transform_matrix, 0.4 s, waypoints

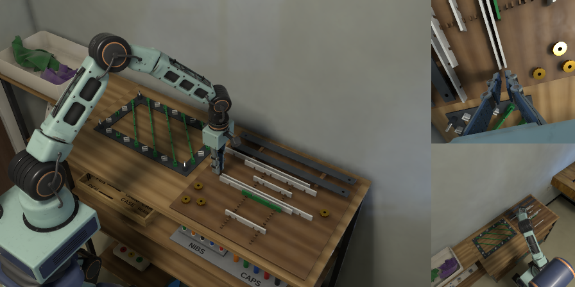R 515 -232 56, 0 0 -100, -100 0 0, 12. Base. Camera -388 -826 1147, 61 41 -67, 55 -83 0
matrix: -0.002 -1.000 -0.005 0.515 -1.000 0.002 0.004 -0.232 -0.004 0.005 -1.000 0.056; gripper: 0.012
base: 0.000 0.000 0.000

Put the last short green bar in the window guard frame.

matrix: -0.017 -1.000 -0.001 0.515 -1.000 0.017 0.000 -0.232 0.000 0.001 -1.000 0.040
base: -0.001 0.000 0.000
